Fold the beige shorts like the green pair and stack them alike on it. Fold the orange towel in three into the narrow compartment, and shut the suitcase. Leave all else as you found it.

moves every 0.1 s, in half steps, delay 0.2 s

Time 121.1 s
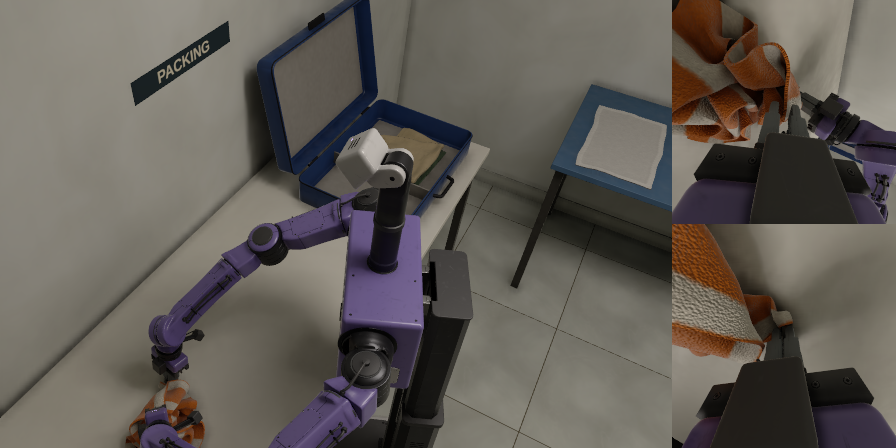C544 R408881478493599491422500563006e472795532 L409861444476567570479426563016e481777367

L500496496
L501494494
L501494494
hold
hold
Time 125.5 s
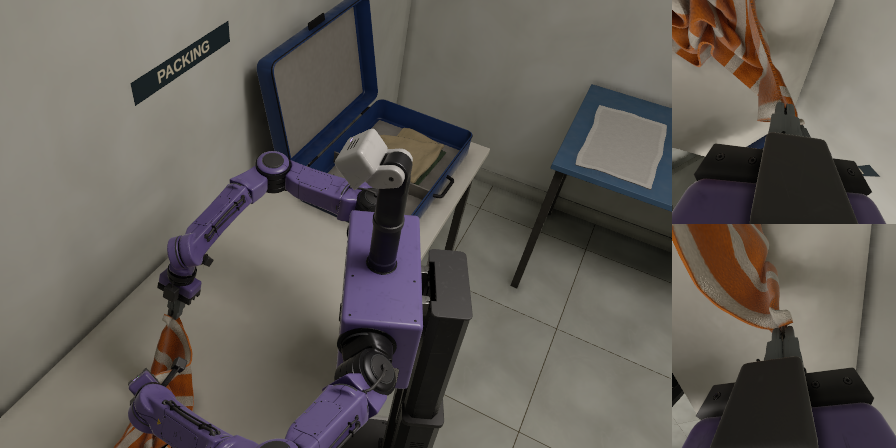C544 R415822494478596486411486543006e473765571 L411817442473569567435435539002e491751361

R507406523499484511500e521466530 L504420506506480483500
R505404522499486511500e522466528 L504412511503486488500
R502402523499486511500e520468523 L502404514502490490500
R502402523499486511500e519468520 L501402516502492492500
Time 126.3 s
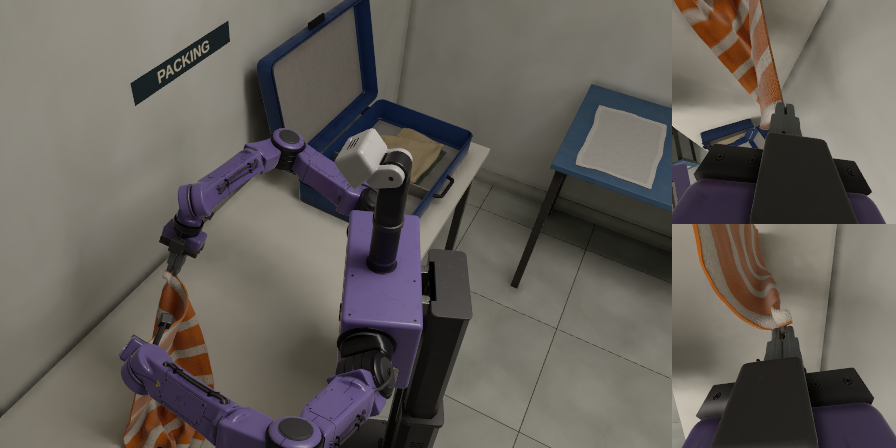C544 R416789502468593480407474527006e481753581 L412788445472570566419446522002e497737364

R501402521498486510500e514472507 L501402516503492493500
R501402521498486510500e515472505 L500402515503492493500
R501402521499486511500e514472502 L501402516502490492500
R502402523499486511500e513472501 L501402516502490492500
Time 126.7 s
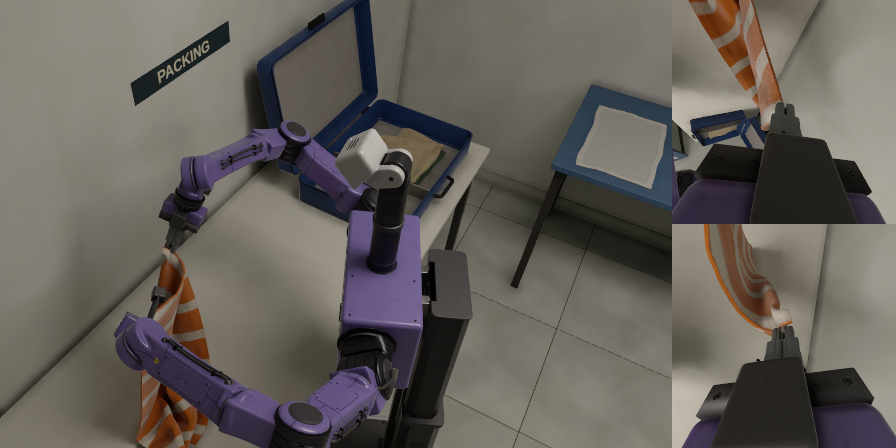C544 R417772506464590476407469520006e484748583 L412771448472570565415450517002e499730368

R503402521499486511500e512472499 L501402516502490492500
R503402521499486511500e512470497 L502402514503490493500
R501402521499486511500e511470492 L502402514504490491500
R501406521499488511500e509472491 L502406514503492493500
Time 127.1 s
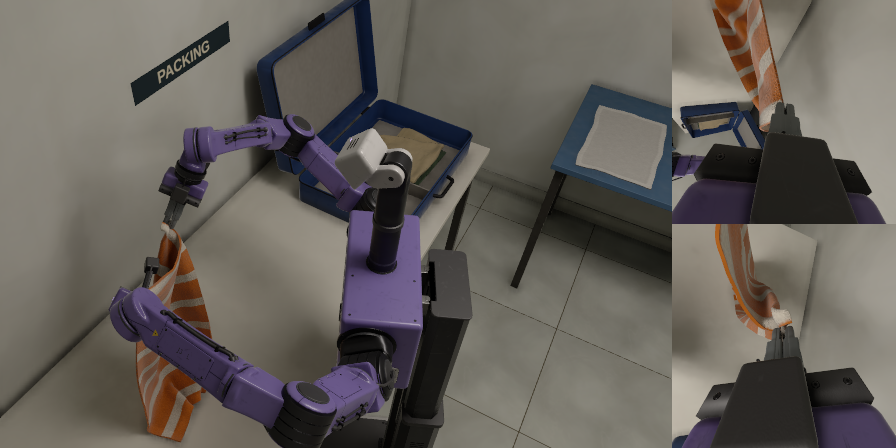C544 R417753510461588472408462512006e487742583 L412752451471571564412455511002e501722374

R500434513 L500436509503494495500
R501468507500496504500 L500466504
hold
hold
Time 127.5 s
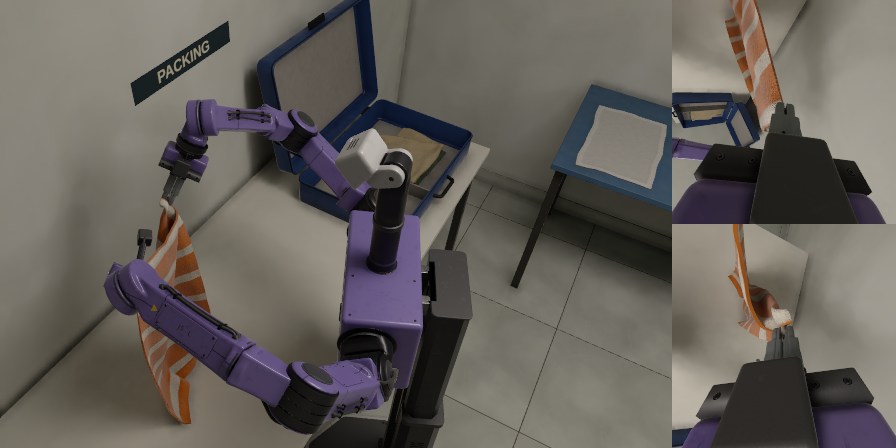C544 R417741513458586470409458507006e488739582 L413740452471571564410457507002e501718378

hold
hold
hold
hold
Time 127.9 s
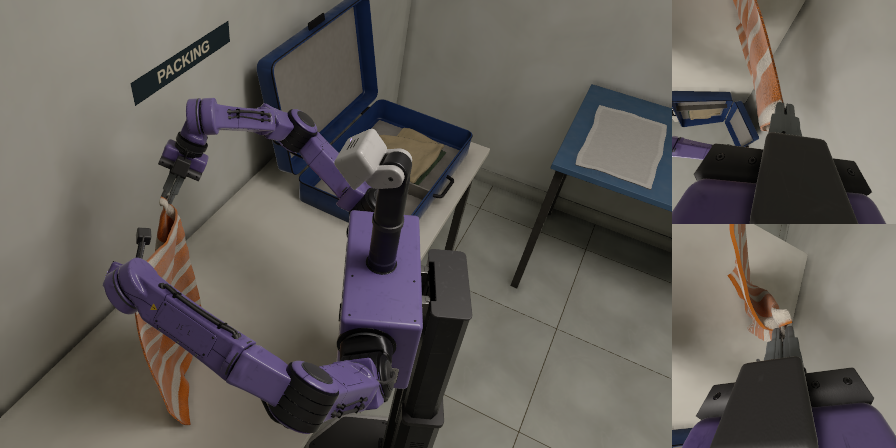C544 R417740513458586470409458507006e488738582 L413739452471571564410457506002e501718379

L502498501
hold
hold
L502500501
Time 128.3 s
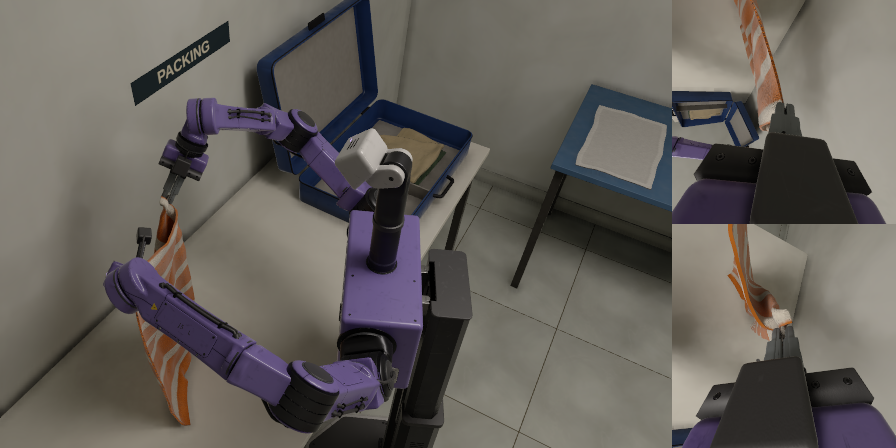C544 R417740513458586470409458507006e488739582 L413739452471571564410457506002e501718379

hold
hold
R500498500
hold
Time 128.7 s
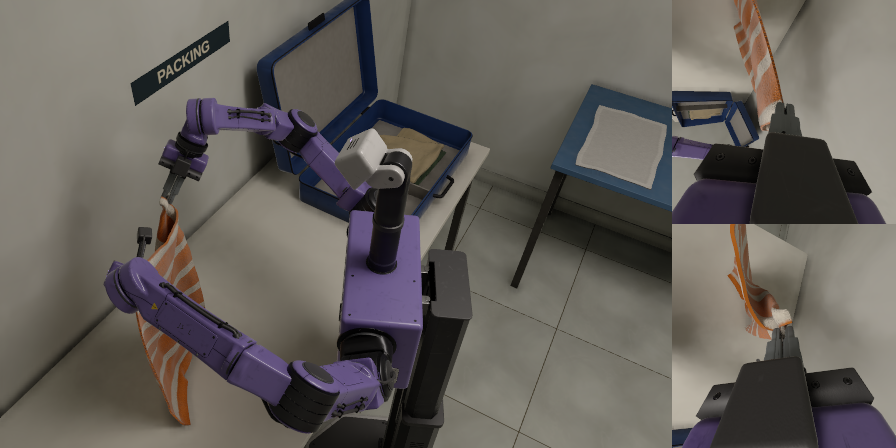C544 R417740513458586470409458507006e488739582 L413739453471571564410457506002e501718379

hold
hold
hold
hold
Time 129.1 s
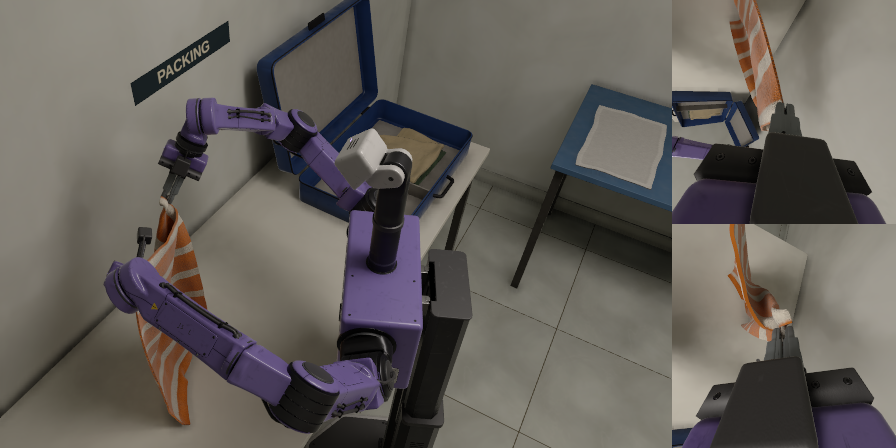C544 R417740513458586470409458507006e488738582 L413739453471571564410457506002e501718379

hold
hold
hold
hold
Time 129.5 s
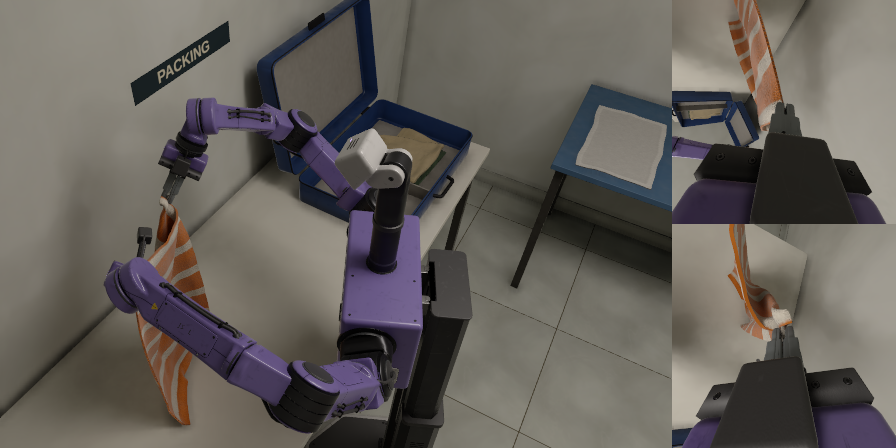C544 R417740513458586470409458507006e488738582 L413739453471571564410457506002e501718379

hold
hold
hold
hold
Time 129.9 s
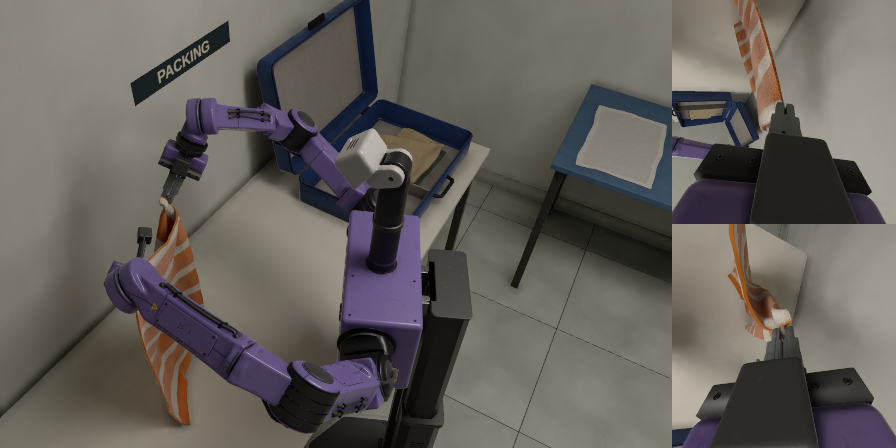C544 R417740513458586470409458507006e488738582 L413739453471571564410457506002e501718379

hold
hold
hold
hold
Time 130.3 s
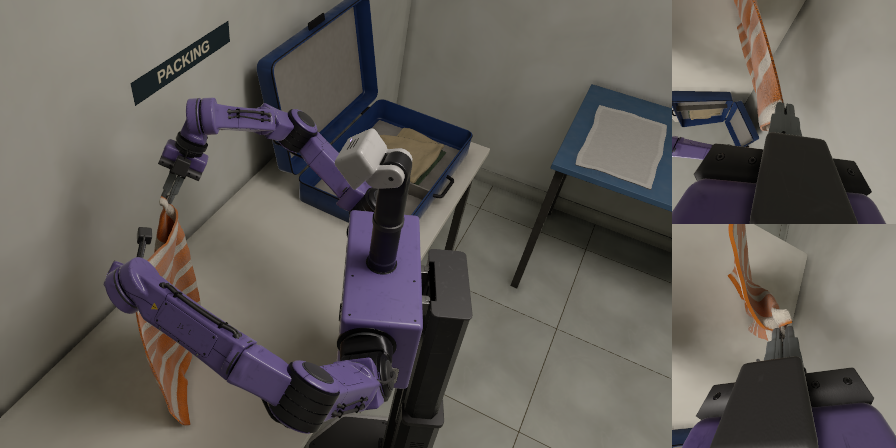C544 R417740513458586470409458507006e488738582 L413739453471571564410457506002e501718379

hold
hold
hold
hold
hold
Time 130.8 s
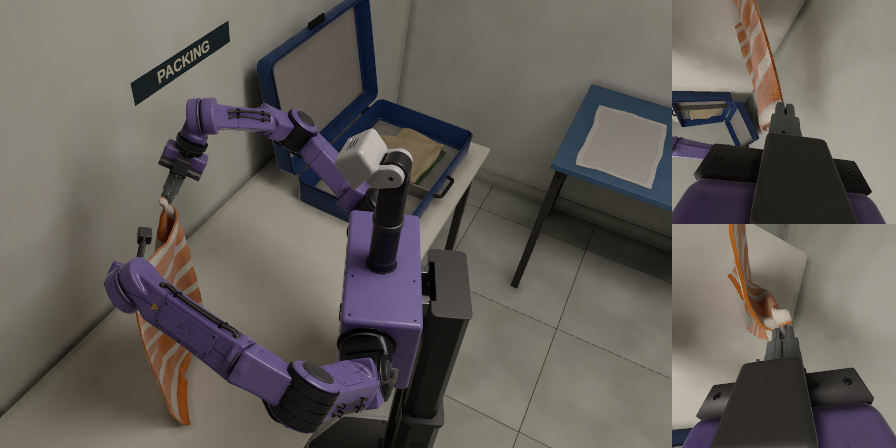C544 R417740513458586470409458507006e488738582 L413739453471571564410457506002e501718379

hold
hold
hold
hold
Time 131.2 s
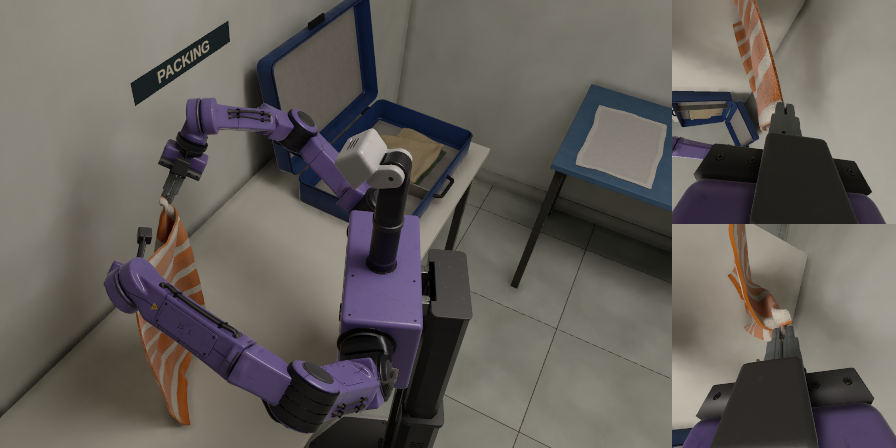C544 R417740513458586470409458507006e488738582 L413739453471571564410457506002e501718379

hold
hold
hold
hold
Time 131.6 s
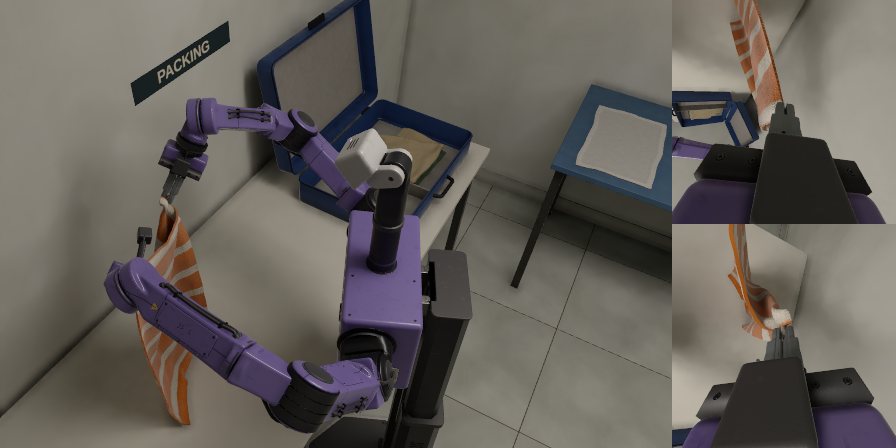C544 R417740513458586470409458507006e488738582 L413739453471571564410457506002e501718379

hold
hold
hold
hold
hold
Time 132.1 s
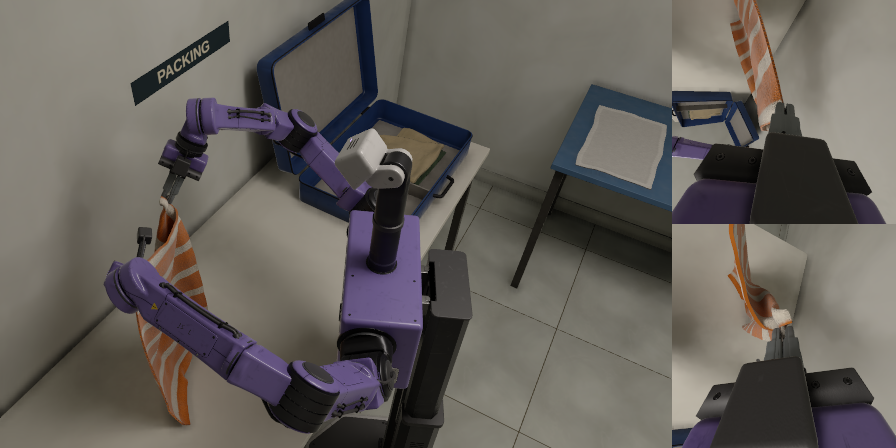C544 R417740513458586470409458507006e488738582 L413739453471571564410457506002e501718379

hold
hold
hold
hold
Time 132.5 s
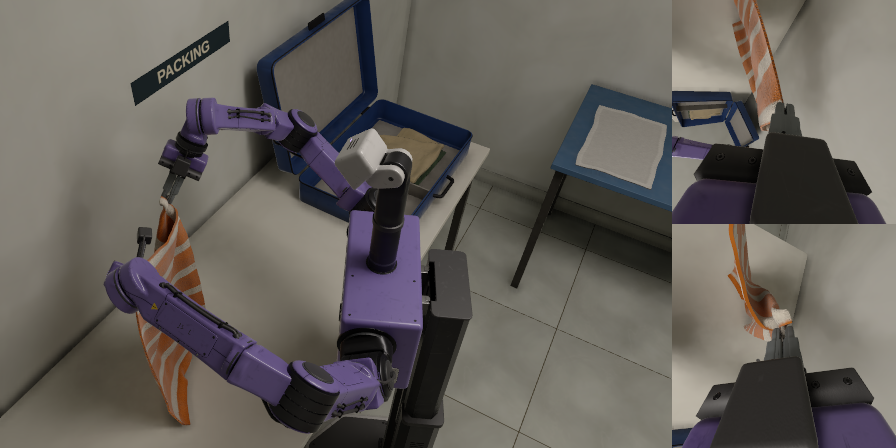C544 R417740513458586470409458507006e488738582 L413739453471571564410457506002e501718379

hold
hold
hold
hold
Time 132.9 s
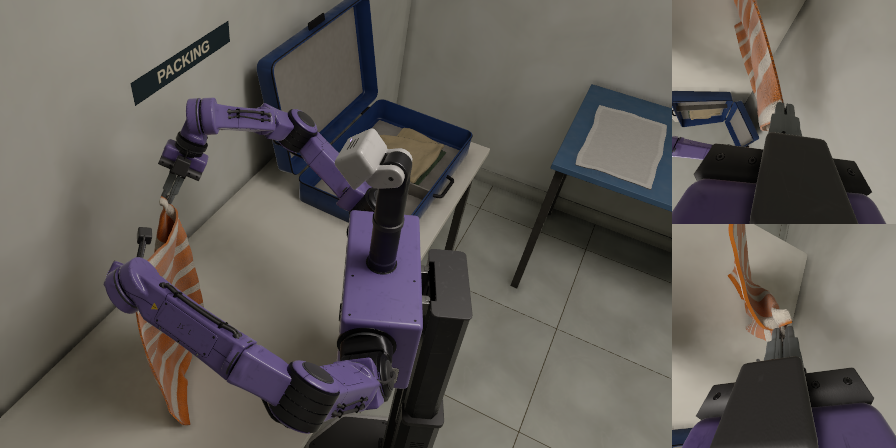C544 R417740513458586470409458507006e488738582 L413739453471571564410457506002e501718379

hold
R492486507500498504500 L492486498501500503500
R482472516500498509500 L481474498499500506500
R475460521501498512500 L474464499499500511500
R473460525500500513500 L472462498499500511500
R473460525500500513500 L472462498501500512500
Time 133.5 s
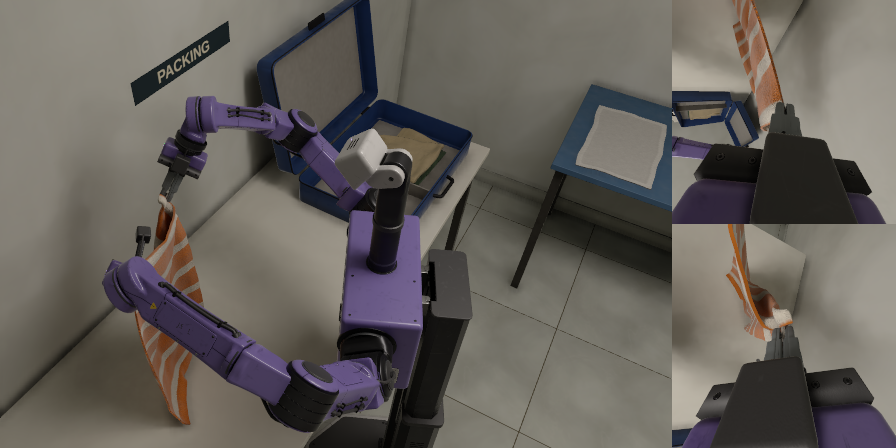C544 R415738514456584470411456506006e488738581 L411737452470570564411456507002e500717380

R474458523500500513500 L470462497501498512500
R472458522500500513500 L472462498501498512500
R473458520500500513500 L470460497500498513500
R474458523500500513500 L473460496500500513500
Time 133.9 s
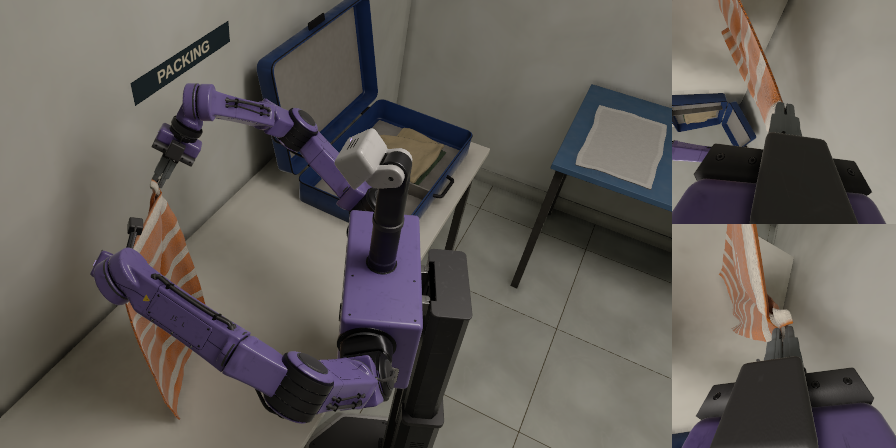C544 R411732518451582470414450506006e488736580 L407731452466568564413450507002e499717382

R476460524500498513500e493498490 L473464496501500512500
R483472517 L481474498
R491486509
hold
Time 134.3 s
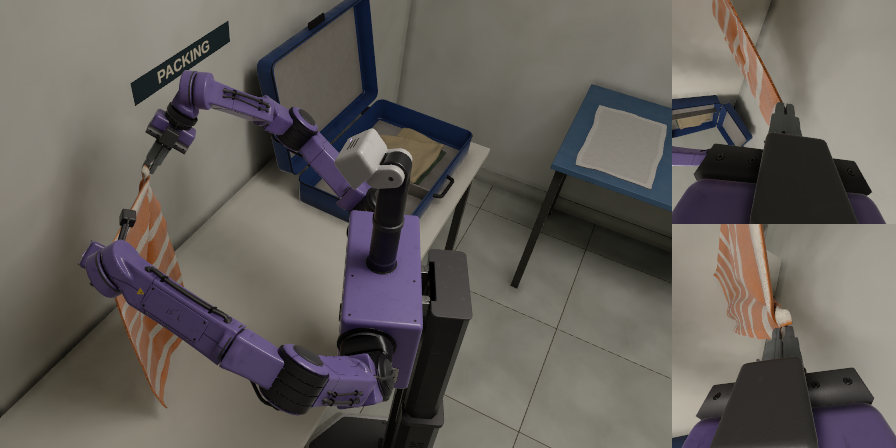C544 R406724522445577469418443505006e487735578 L401724452461565565418444506002e496716386

hold
hold
hold
B500500498
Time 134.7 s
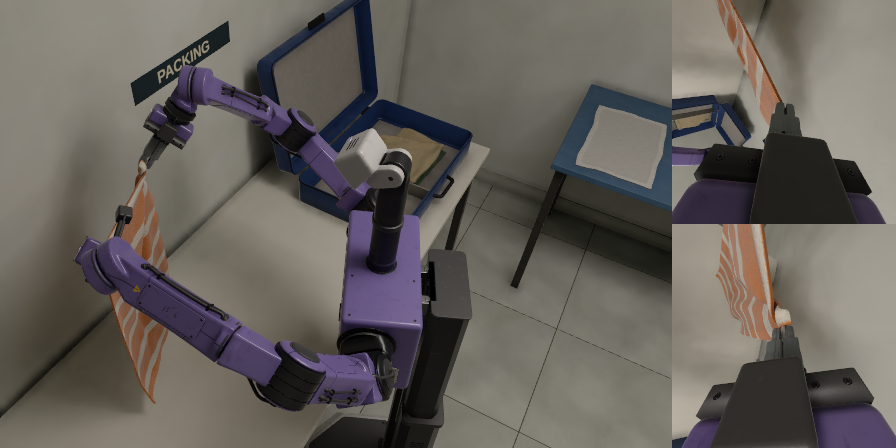C544 R405723522444577469418442505006e487735578 L401723452460565565418443506002e496716386

B500500489
B500500474
R501500507500502500500 L500500500 B500500457
L500500504 B500500442
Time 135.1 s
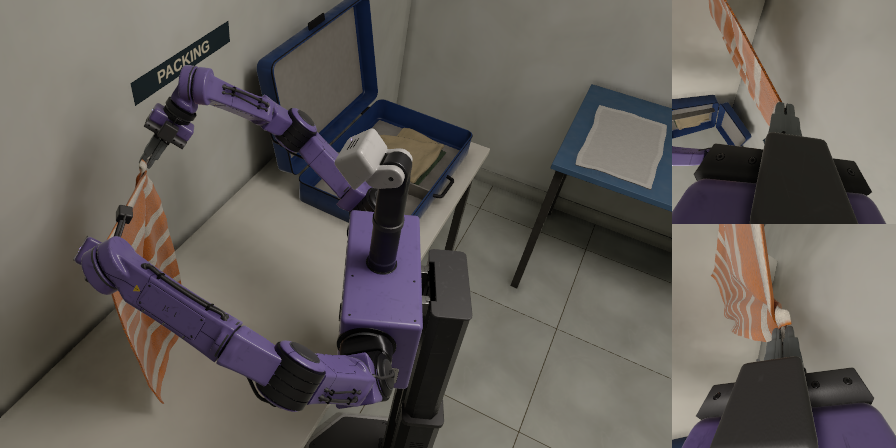C544 R406723523444577470418442506006e488735578 L400723453461564565418443507002e495716387

L501500507 B500500432
R504500511 L502500505 B500500426
L502500501499500502500 B500500424
B500500427
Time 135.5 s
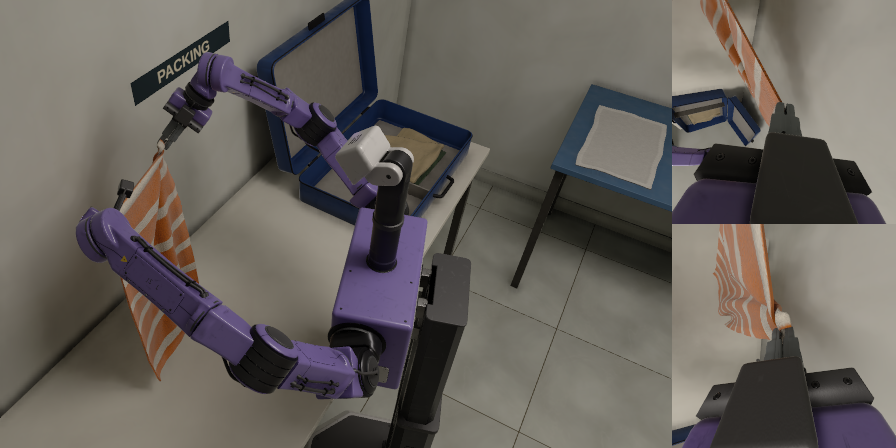C544 R415723548439577480421443520006e509735589 L398723480472565571420443521002e478716400

B500500434
B500500445
B500500458
R498500499 L499500493 B500500475
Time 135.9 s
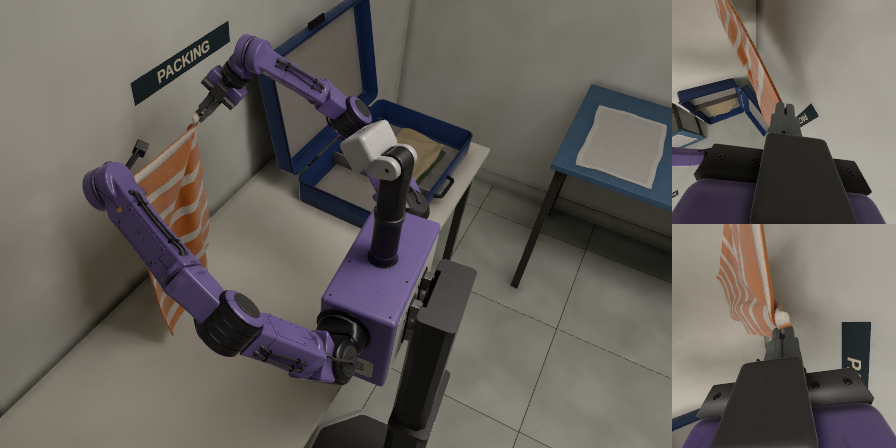C544 R430723572437577491425442534006e526735595 L401723508485564575426443534002e467716413

R497500496 L498500490
R496500494 L497500488500498500500
hold
hold
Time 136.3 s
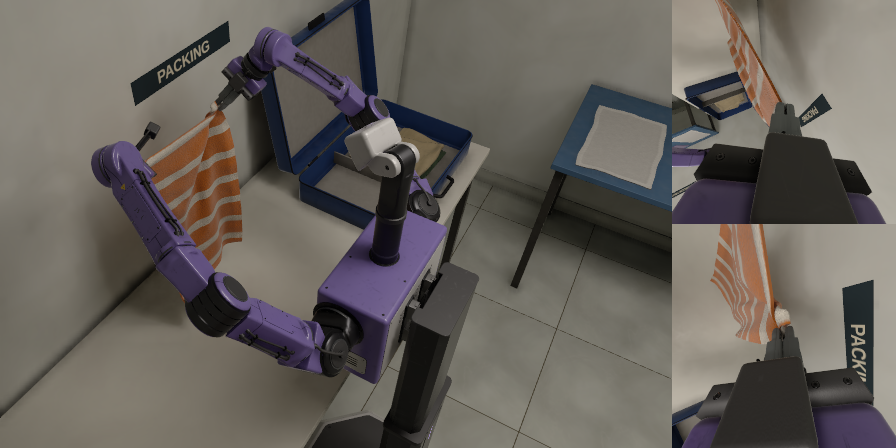C544 R439723582436577496429442540006e536735597 L404723521491564576429443541002e461716420

hold
hold
hold
hold
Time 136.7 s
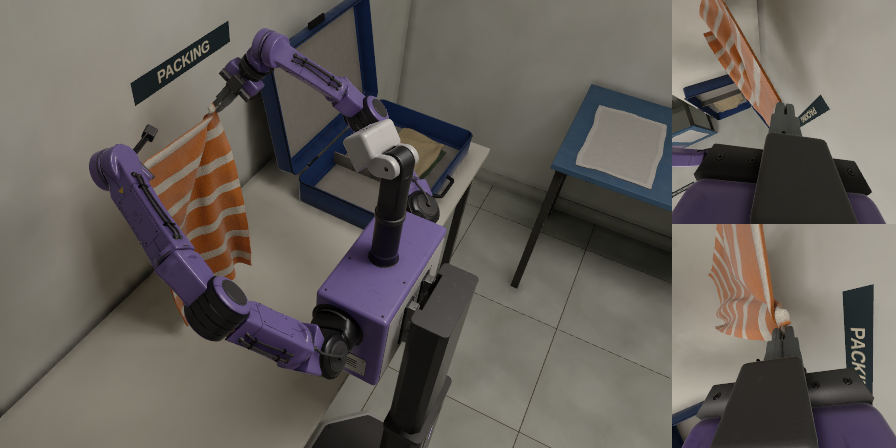C544 R438723581436577496428442539006e535735596 L403723519491564576428443540002e462716419

L498500495
hold
hold
hold
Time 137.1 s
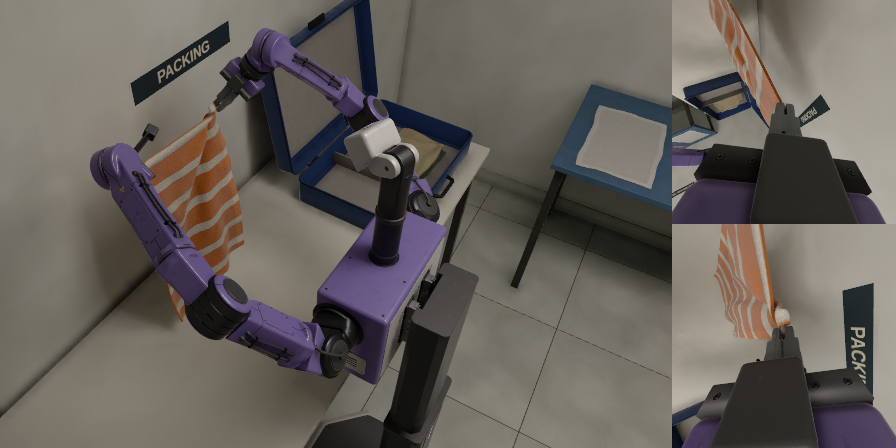C544 R438723581436577496428442539006e535735596 L403723519491564576428443540002e462716419

R502500501500500500500 L502500501500500500500
hold
hold
hold
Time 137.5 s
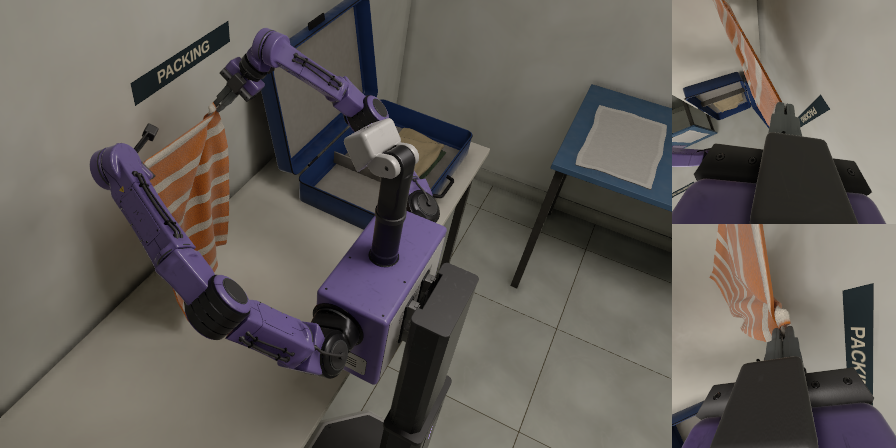C544 R438723581436577496428442539006e535735596 L403723520491564576428443540002e462716419

hold
hold
hold
hold
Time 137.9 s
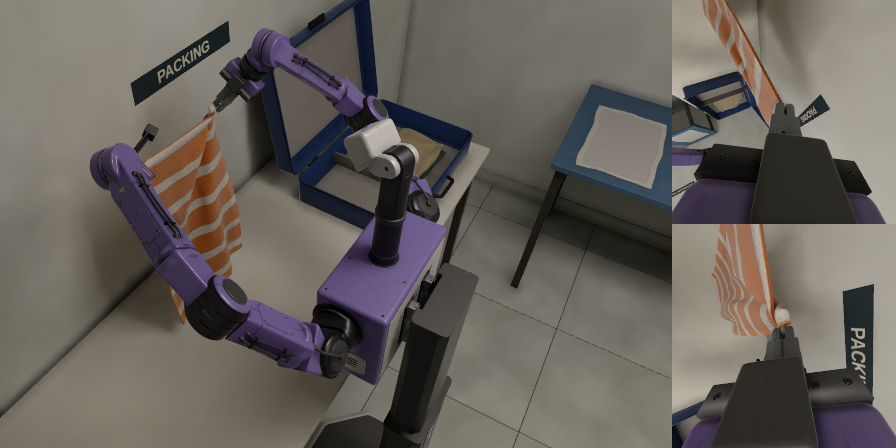C544 R438723581436577496428442539006e535735596 L403723520491564576428443540002e462716419

hold
hold
hold
hold
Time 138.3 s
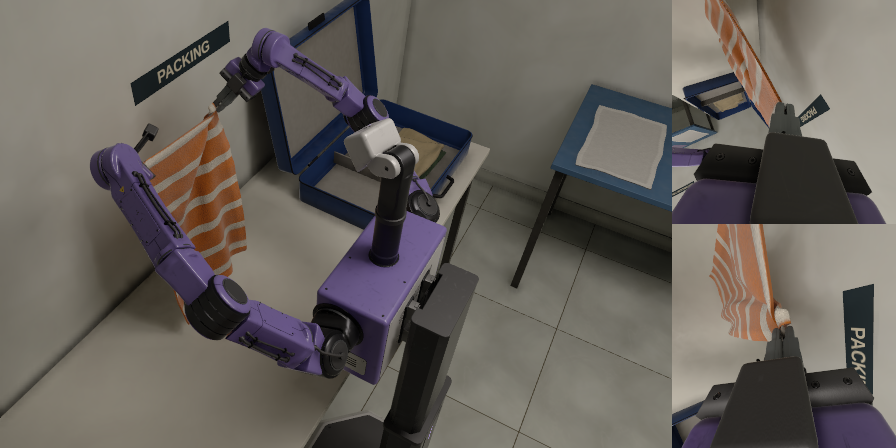C544 R438723581436577496428442539006e535735596 L403723520491564576428443540002e462716419

hold
hold
hold
hold
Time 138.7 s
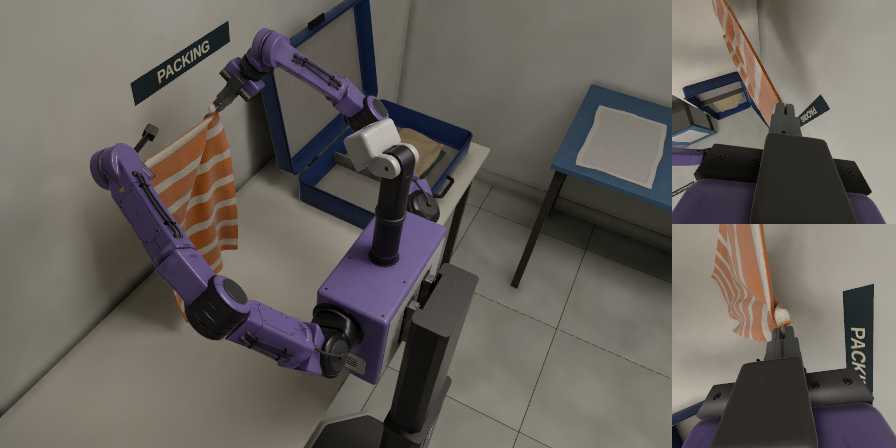C544 R438723581436577496428442539006e535735596 L403723520491564576428443540002e462716419

hold
hold
hold
hold
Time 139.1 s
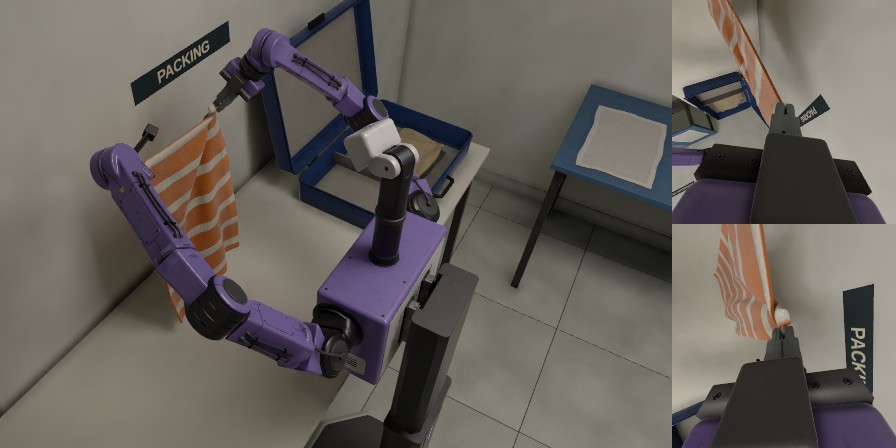C544 R438723581436577496428442539006e535735596 L403723520491564576428443540002e462716419

hold
hold
hold
hold
